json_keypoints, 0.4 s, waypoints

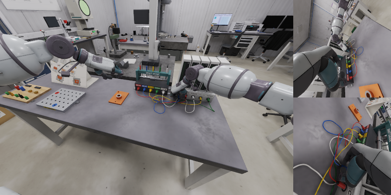R 856 -71 24, 26 -30 -92, 4 95 -30, 0, tips 23 46 132, 27 72 136, 9 56 79. L 658 336 252, 52 -1 -86, -25 95 -16, 9, tips 25 -37 133, 26 -79 135, 9 -54 93. Base. Camera 216 22 534, 73 20 -65, 26 -96 0
{"right": {"points": [824.6, -34.8, 134.3, 855.8, -80.3, 27.3, 856.6, -61.2, 21.3], "thumb": [23.1, 45.8, 132.3], "index": [26.9, 71.6, 136.0], "middle": [8.6, 55.6, 78.9]}, "left": {"points": [595.9, 337.5, 354.7, 654.4, 350.0, 249.6, 661.7, 322.1, 254.4], "thumb": [24.6, -37.2, 133.2], "index": [26.0, -79.4, 135.3], "middle": [8.9, -54.2, 92.7]}, "base": [0.0, 0.0, 0.000]}

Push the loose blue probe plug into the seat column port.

{"right": {"points": [825.2, -36.2, 133.3, 858.8, -81.8, 27.1, 859.6, -62.8, 21.0], "thumb": [28.3, 70.0, 117.9], "index": [32.6, 46.7, 119.1], "middle": [8.6, 54.8, 79.5]}, "left": {"points": [596.2, 337.7, 354.5, 654.6, 350.2, 249.4, 661.9, 322.3, 254.2], "thumb": [24.5, -36.5, 133.2], "index": [25.8, -79.7, 135.3], "middle": [8.9, -54.5, 92.0]}, "base": [-0.1, 0.1, 0.000]}
